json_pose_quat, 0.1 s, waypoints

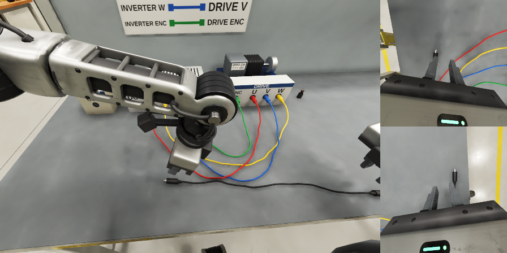R 210 -468 60, -1 -34 -94, -100 2 0, 28. L 319 -17 60, 13 32 -94, 93 -36 1, 28. Base. Head -11 46. Camera 119 -15 389, 68 -13 -72, -19 -98 0
{"right": {"position": [0.210, -0.468, 0.060], "rotation": [0.122, 0.691, -0.702, 0.120], "gripper": 0.028}, "left": {"position": [0.319, -0.017, 0.060], "rotation": [0.096, -0.811, -0.558, -0.144], "gripper": 0.028}, "base": [0.000, 0.000, 0.000], "head": [-0.191, 0.802]}

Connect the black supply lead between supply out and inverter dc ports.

{"right": {"position": [0.186, -0.483, 0.056], "rotation": [0.131, 0.656, -0.734, 0.116]}, "left": {"position": [0.303, -0.009, 0.055], "rotation": [0.102, -0.787, -0.593, -0.139]}, "head": [-0.183, 0.798]}
